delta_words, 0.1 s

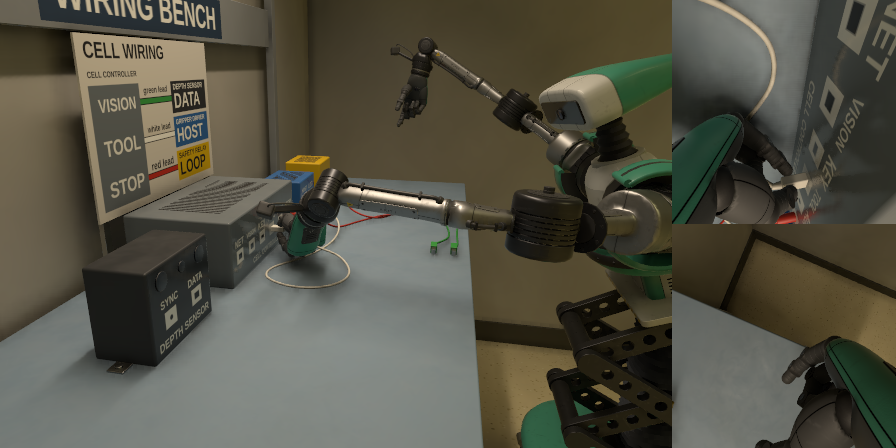R 197 152 1604, -46 67 -58, 17 71 69, 40, tips 15 8 124, 15 84 125, 7 44 74, -10 40 66, -21 39 59. L -110 314 963, -46 5 89, -5 -100 3, 1, tips 12 -38 123, 15 -64 127, 6 -45 63, -10 -43 56, -22 -42 51. Base. Camera 370, 0 30 95, 100 0 0

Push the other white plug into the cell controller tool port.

R right 1 up 1 near 1 tipaway 0 close 17t500512500i500487500m500500499r500499499l500500500 L right 30 up 25 near 35 tipaway 0 open 15t502512501i500492498m500500505r500502504l500503504 B500500500
